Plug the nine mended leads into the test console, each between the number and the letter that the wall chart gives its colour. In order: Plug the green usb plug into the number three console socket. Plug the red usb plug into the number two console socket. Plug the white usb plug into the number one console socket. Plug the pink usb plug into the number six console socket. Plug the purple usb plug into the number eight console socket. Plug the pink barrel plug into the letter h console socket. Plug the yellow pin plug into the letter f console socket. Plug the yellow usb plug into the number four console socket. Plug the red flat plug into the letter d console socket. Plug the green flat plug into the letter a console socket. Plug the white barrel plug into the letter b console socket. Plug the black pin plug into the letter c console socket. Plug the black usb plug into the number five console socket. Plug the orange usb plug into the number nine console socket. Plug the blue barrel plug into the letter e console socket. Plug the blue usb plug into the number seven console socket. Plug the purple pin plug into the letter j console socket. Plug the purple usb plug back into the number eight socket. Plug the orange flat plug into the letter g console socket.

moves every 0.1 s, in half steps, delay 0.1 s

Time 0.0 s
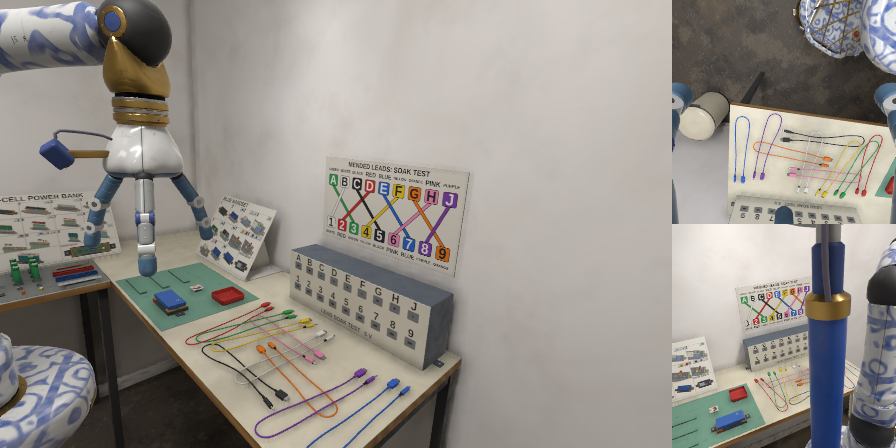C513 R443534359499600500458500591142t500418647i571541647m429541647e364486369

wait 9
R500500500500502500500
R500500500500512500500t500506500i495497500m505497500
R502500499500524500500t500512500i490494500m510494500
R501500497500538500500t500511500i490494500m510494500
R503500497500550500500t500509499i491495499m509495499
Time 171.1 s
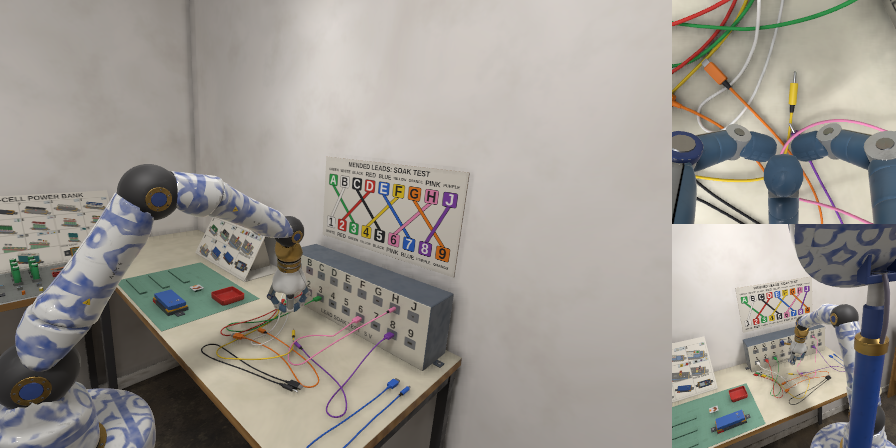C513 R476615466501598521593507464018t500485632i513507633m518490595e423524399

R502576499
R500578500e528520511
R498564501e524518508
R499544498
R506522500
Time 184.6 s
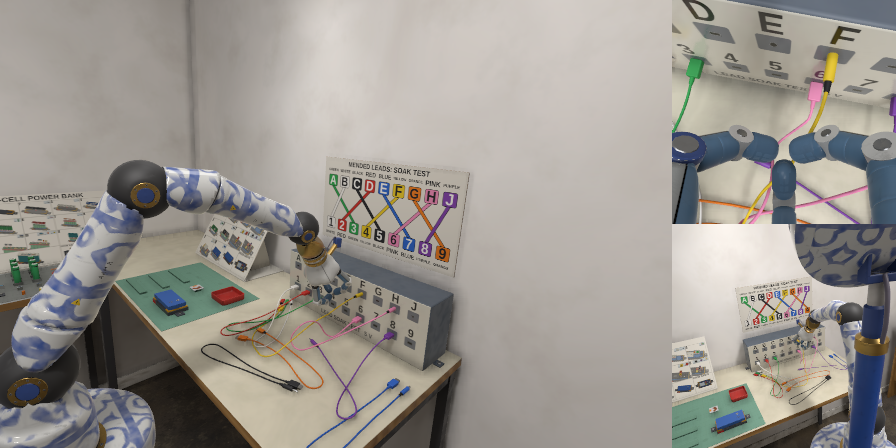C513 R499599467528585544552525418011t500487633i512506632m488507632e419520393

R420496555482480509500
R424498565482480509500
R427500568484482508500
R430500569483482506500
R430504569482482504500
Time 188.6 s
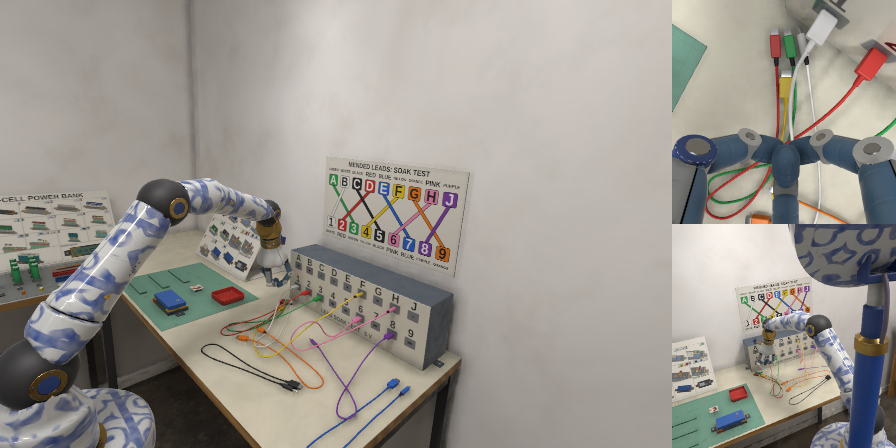C513 R460613504507597524576511436001t500492635i507507635m507498623e418532419

R502514546535498496500
R501526538529500498500
R502544516
R500556504506500500500e521514505
R500562500
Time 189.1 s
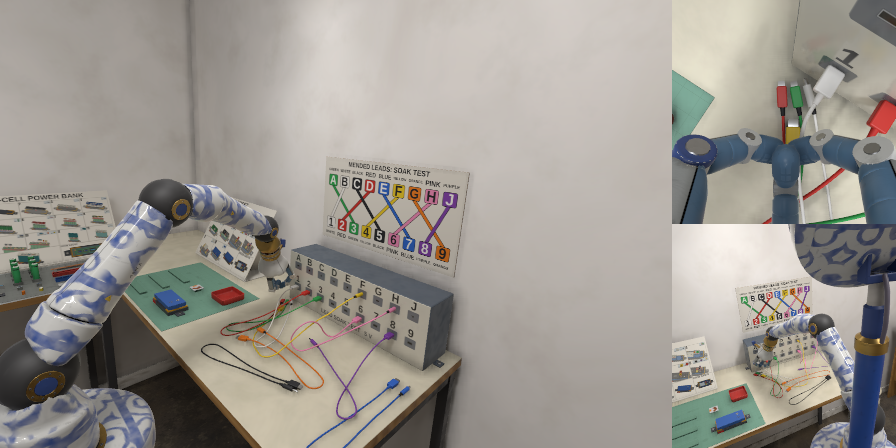C513 R460621513508589544577522440001t500492635i507507635m507498623e422534418

R501556497
R500544500t500506496i495494495m496501507
R500532500t500508494i491493492m499499505
R500522500t500509493i489492490m500499504
R499518498t500509493
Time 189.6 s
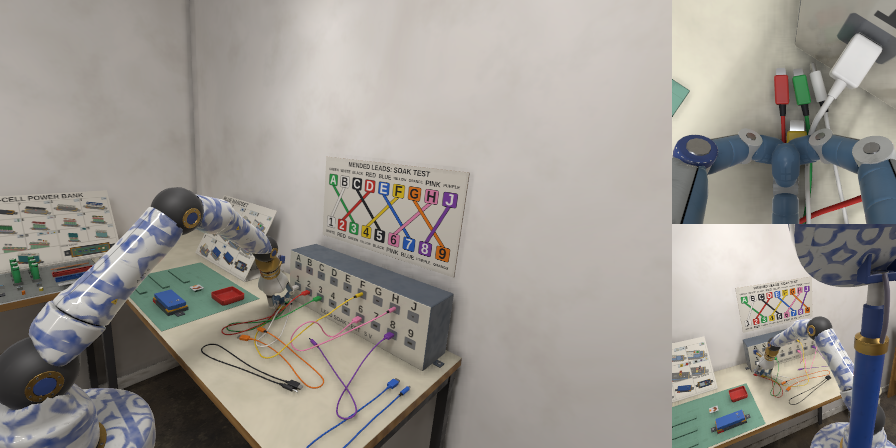C513 R460633513508589545577523440000t500493634i506505634m508496623e425537421

R499514498m499500504
R498510501i490493491
R494506502
R486506503
R478506504
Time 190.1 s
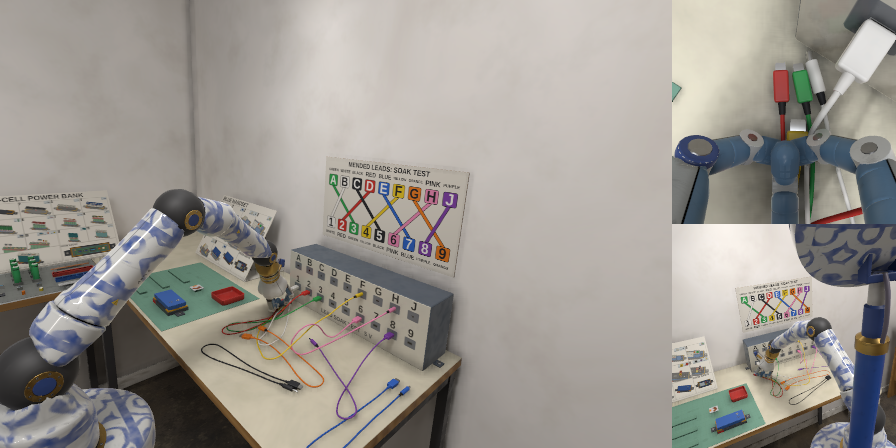C513 R460635513509589545577523440000t500494634i506504633m509495622e424538421

R474506503
R470504505
R465500504
R465500503
R466498500t500509493
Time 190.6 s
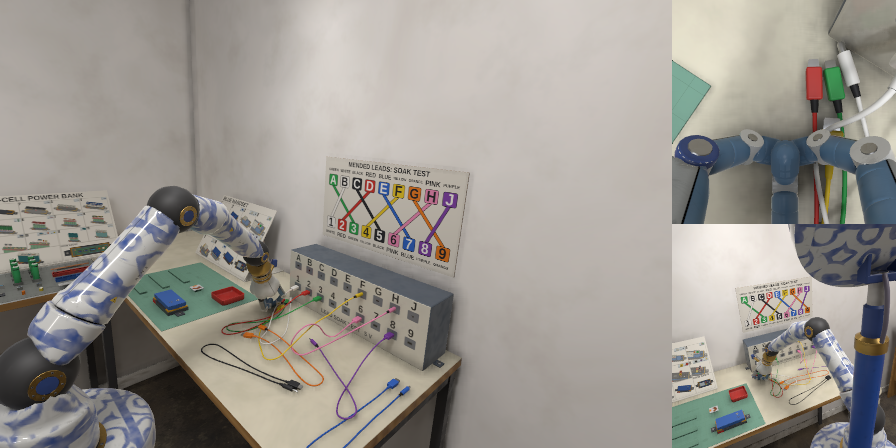C513 R452635514509589545577523440000t500494634i506505634m510495622e420536422

R466498500
R482498503
R513500501
R529496502
R517490500t500503498i498497498m488506510
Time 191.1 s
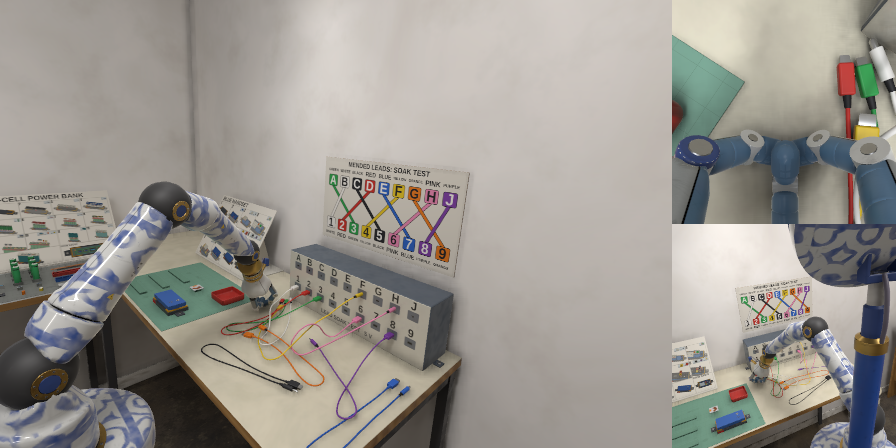C513 R449635514509589545577523440000t500494634i505505634m510495622e419535423

R503488501t500502498
Rt500506495i494494494m496501507
Rt500509493i490492491m499499504
Ri490492490
Rt500503497i498497497m488506509
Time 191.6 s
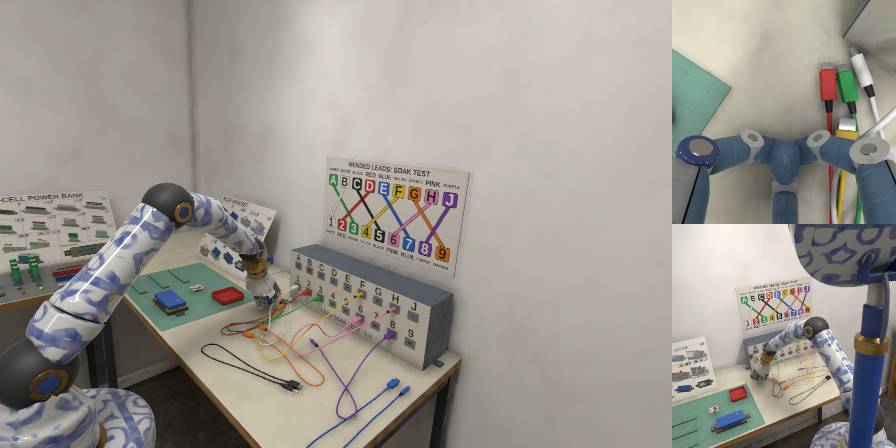C513 R450634514508589545577523440000t500494634i505505634m509495622e419535422

R500496500t500502498i499497498m488506510
R500482500t500500498i501498498m486507510
R499466498498498501500t500496498i504499498m483509510
R502466493494492500500t500494498i505501498m481510510
R506472487487484500500t500495498i505500498
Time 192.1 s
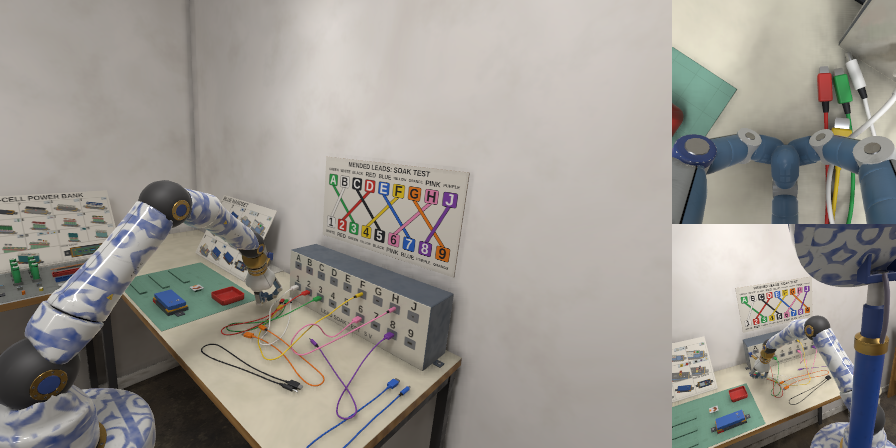C513 R450628514507590543578522442000t500488634i510508634m501500625e418533421

R508482482483478500500i502499498
R509490479480476499500
R509494479480474499500m498501501
R509492479480474499500
R508494482484478497500
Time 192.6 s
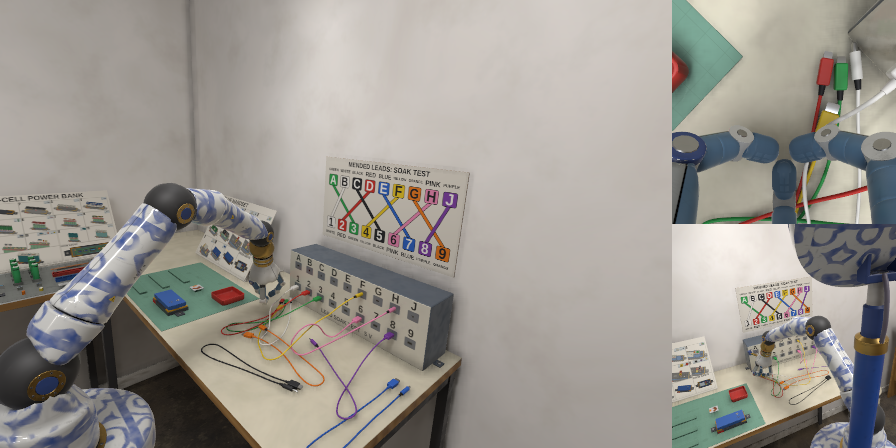C513 R452625508500596528590512458010t500487632i512507632m489507632e421536421

R506496487487484499500
R504496492491490499500
R502498495495494498500
R501500497497496499500
hold
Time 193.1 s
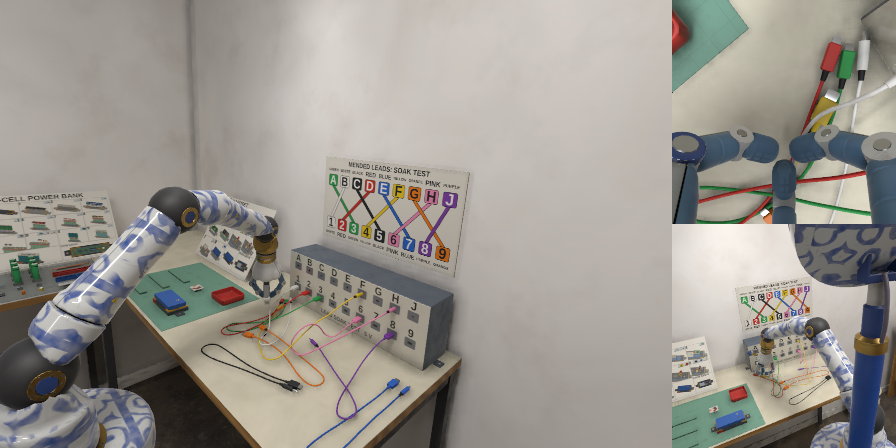C513 R453625506499598521594508466010t500487632i512507632m489507632e422537422

hold
hold
hold
Rm507496501
Rm512493489
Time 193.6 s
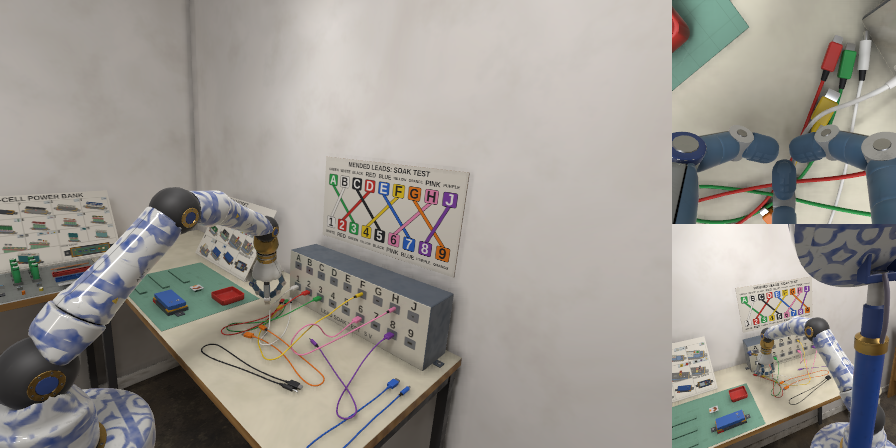C513 R453625506499598521594508466010t500487632i512507632m490506633e422537422

Rm512493489
Rm511493488
Rm510494487
Rm509494487
Rm508495486
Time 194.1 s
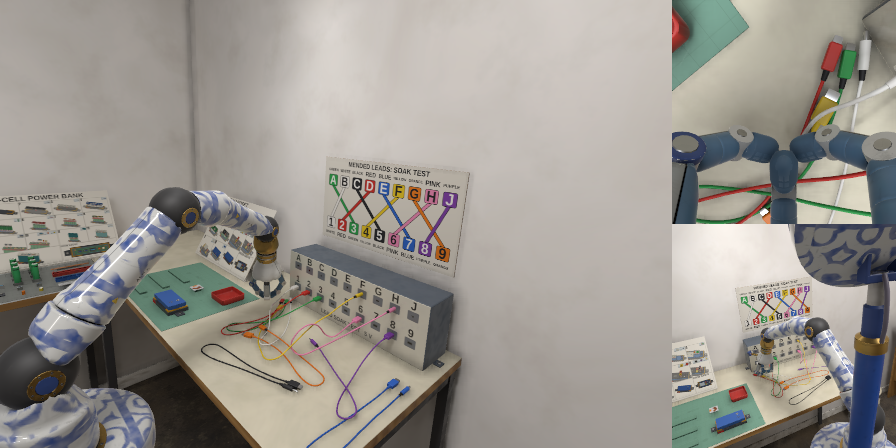C513 R453625506499598521594508466007t500487632i512507632m507496615e422537422

Rm507496486
Rm507497487
Rm506497489
Rm505497492
hold
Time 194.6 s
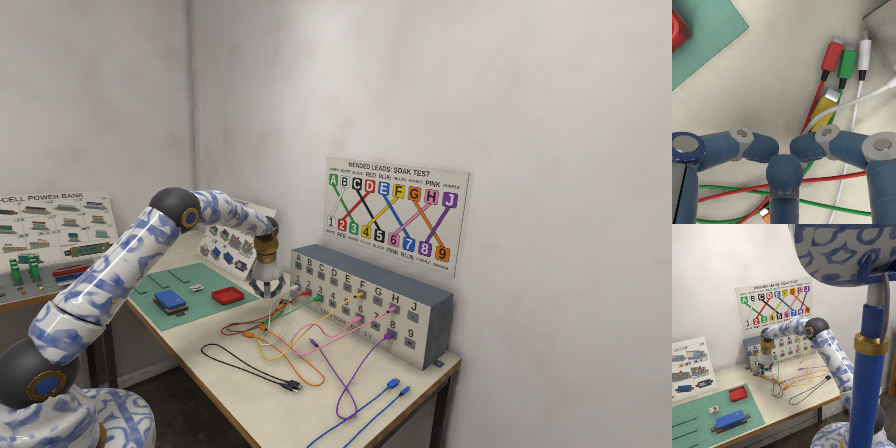C513 R453625506499598521594508466015t500487632i512507632m517491597e422537422

R500500500500502500500m501499498
R504498500506514498500
R510496498509528497500
R512494498512534493500
R513496500512534493500
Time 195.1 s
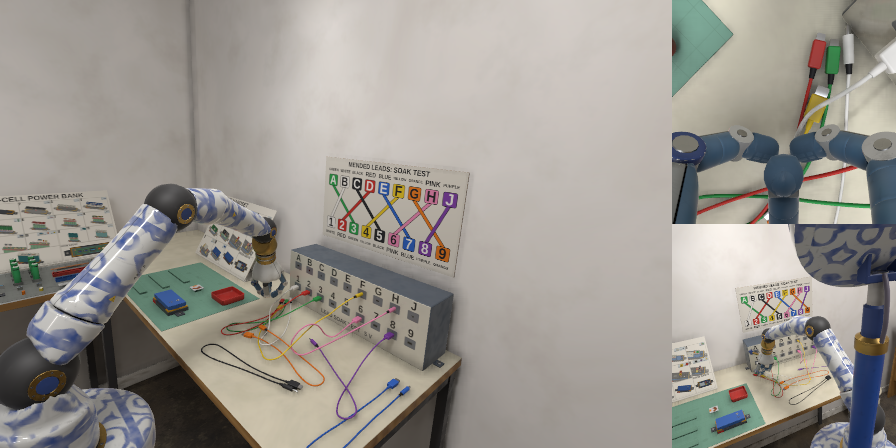C513 R455624506506596526587508451016t500487632i512507632m518490595e419534421

R511496500512534493500
R513496500510534492500
R511496500509534490500
R511498500509534490500e469490503
R511496500509534490500e469492507
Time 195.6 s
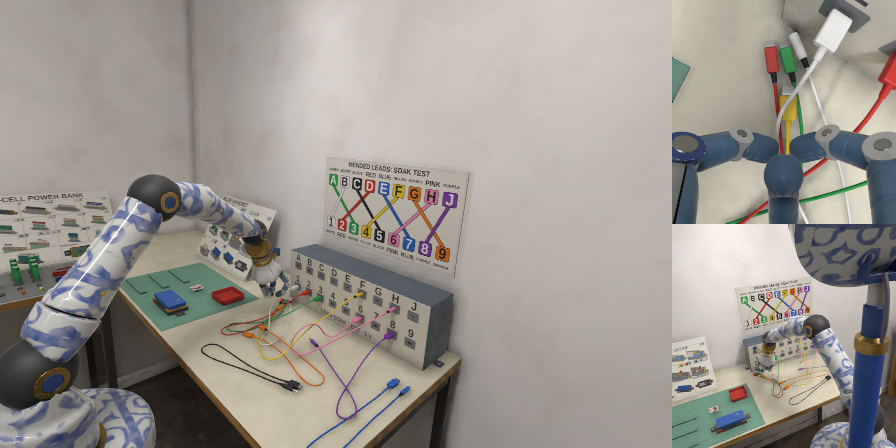C513 R459623506522592531568509427016t500487632i512507632m518490595e412531421

R515496501508532488500e468498512
R524502506505520492500e487508516
R533512509
R527528509
R511540507
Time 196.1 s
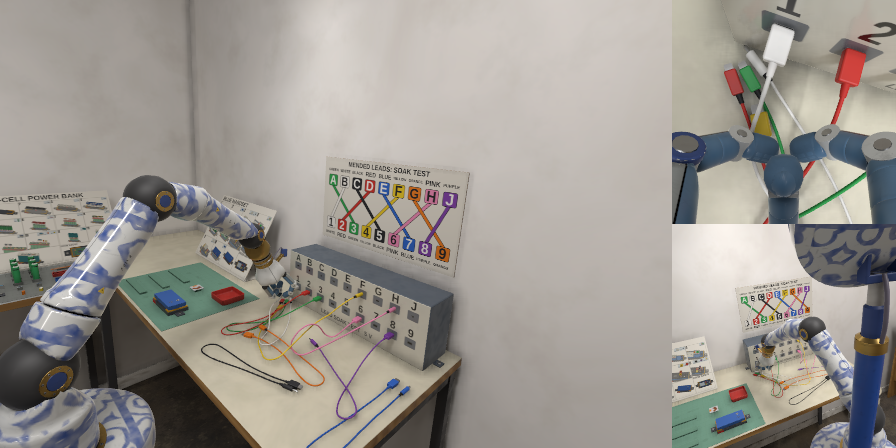C513 R465626508531590531556509418016t500487632i512507632m518490595e410533425

R502540506
R500534504
R494524507
R491514510
R493508509
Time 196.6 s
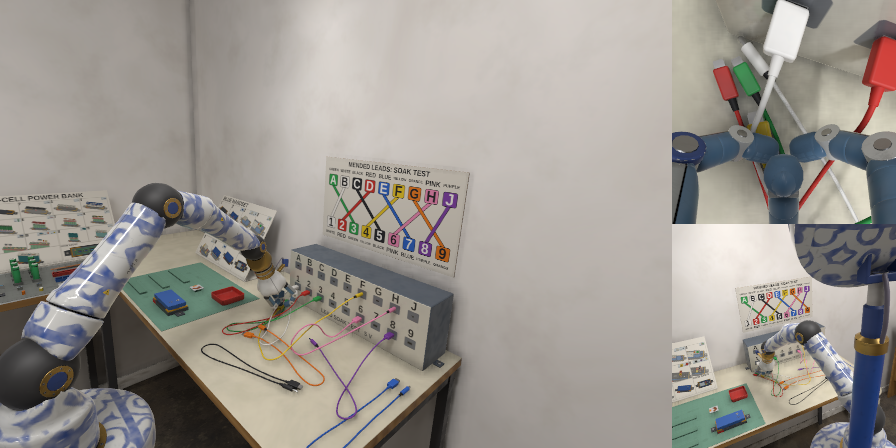C513 R465634510531590531556509418015t500487632i512507632m518490595e411537428

R497508503
R498508501
R500508500
R500504500
Rt500499501
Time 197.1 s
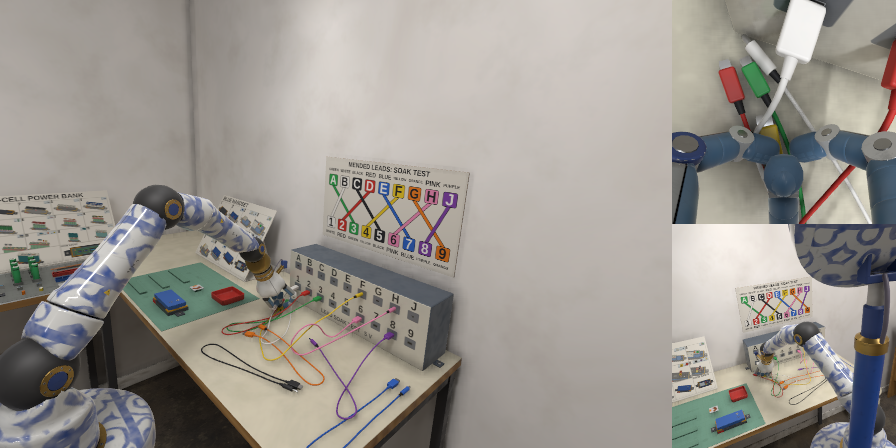C513 R464635510531590531556509418015t500487631i512507632m518490595e411538429

hold
hold
R503504497
R508506493
R511506485
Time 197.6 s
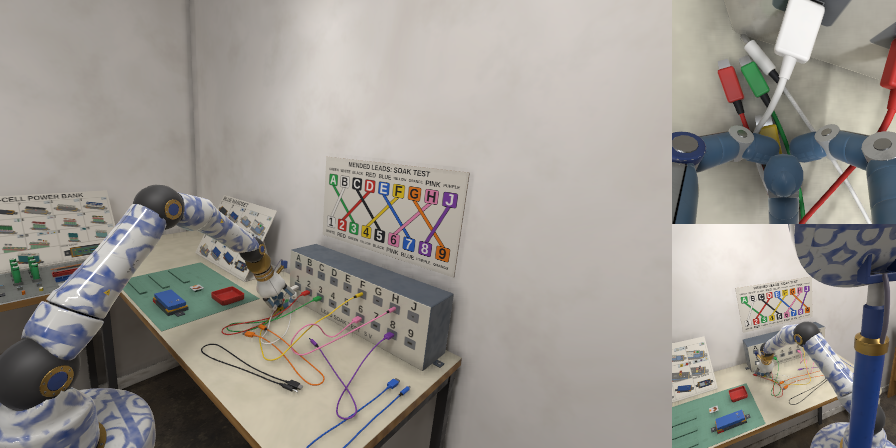C513 R465635510531590531556509418016t500487631i512507632m518490595e411537429

R516504479
R518504474
R519504476
R513504482
hold
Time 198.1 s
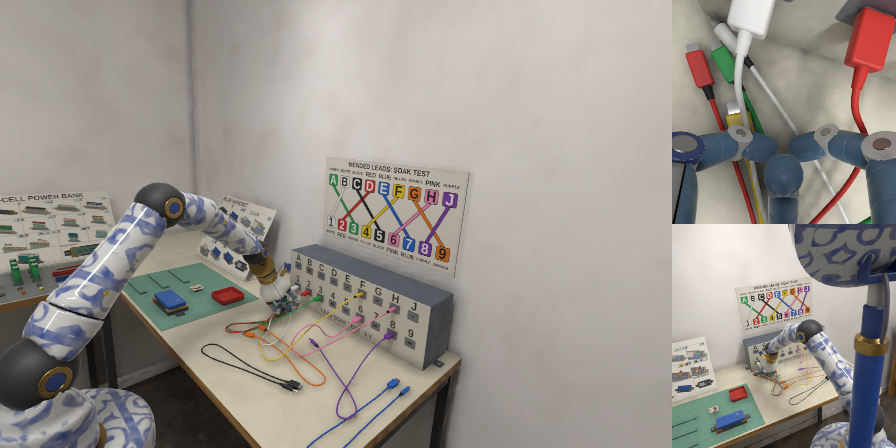C513 R469636505531590531557509418016t500486633i512506632m518490595e413536426

R496500501
R489500506
R486500507
R488500507
R493494505
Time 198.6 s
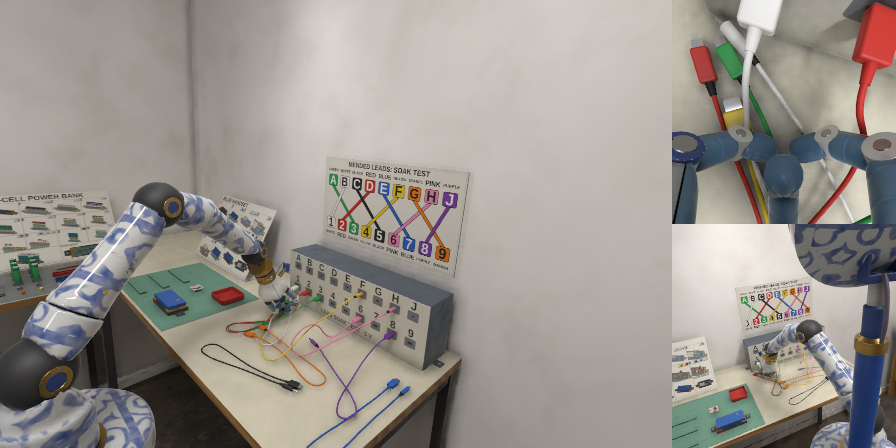C513 R466636506531590531556509418016t500486632i511507632m518490595e412536427

R496488501
R492480495
R485478489499500503500
R481484484492500512500
R483492483484498521500
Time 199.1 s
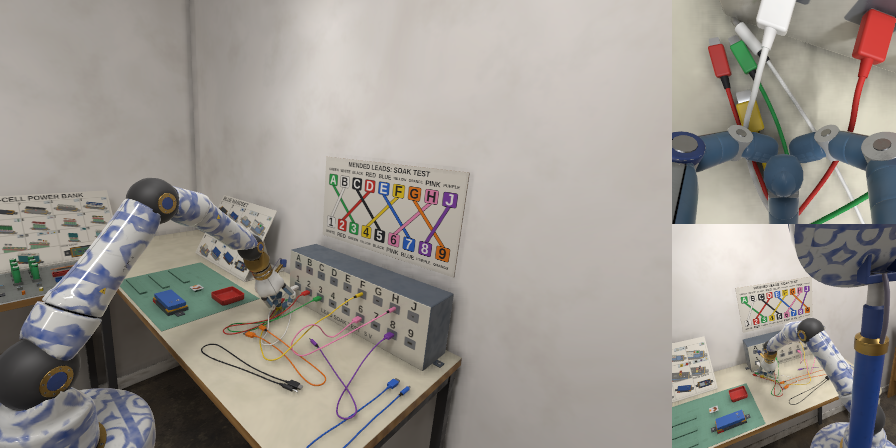C513 R463631504528591529556509418016t500486632i512507632m518490595e411533424

R486494484480496527500
R486496486480494527500
R492498490487496518500
hold
R500498500499500503500
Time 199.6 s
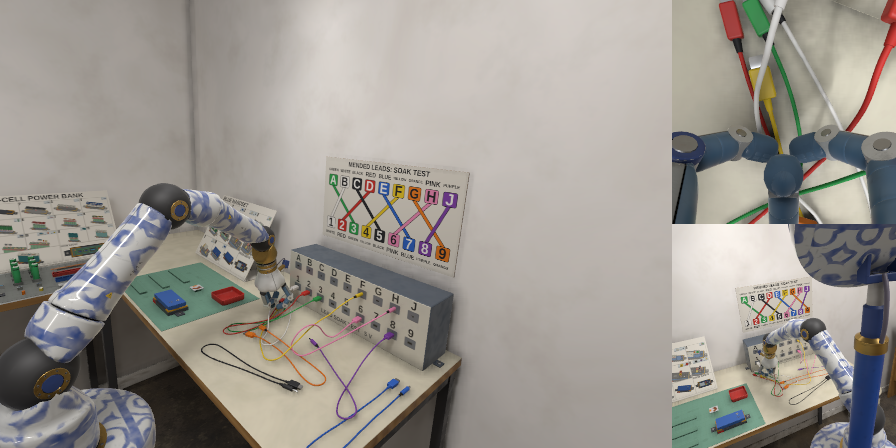C513 R460631500512598518557508418016t500486632i512507632m518490595e416536424

hold
R500500500
hold
R501500502502500499500t500499500i501501500m488507521
R498504507507496497500t500495500i504503500m471517535
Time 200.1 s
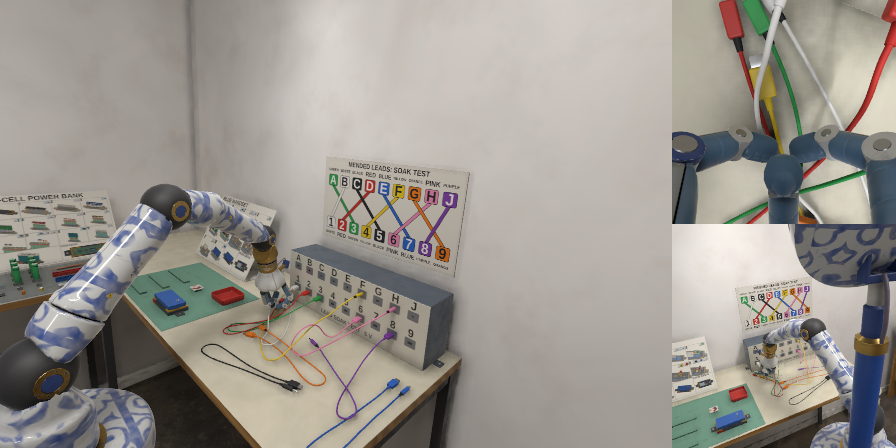C513 R460631501512598518557508418015t500486632i512507632m516490599e417536425

R499508513514492493500m473516530
R499510515518490491500m476514519
R500510517519490493500m486508508
R504510528524486491500
R508510538526482490500
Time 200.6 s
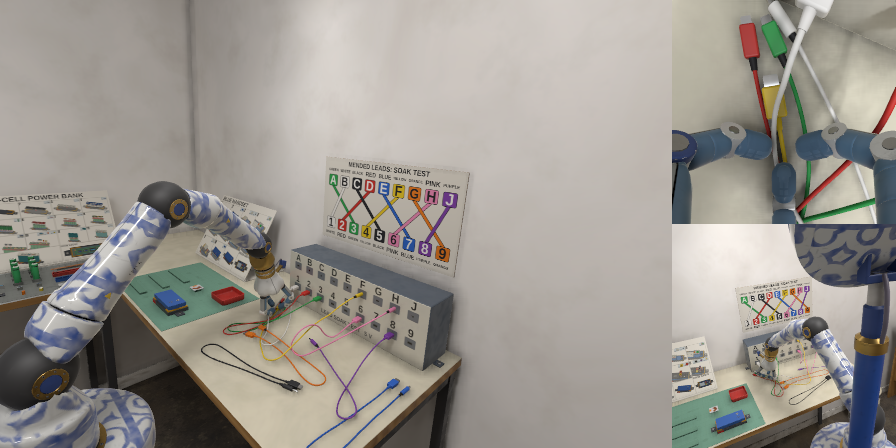C513 R460633506516592535566517426020t500481632i515509632m485509632e418535422

R507506536517486494500
R506504528508490499500
R503508518
hold
Rm501500501
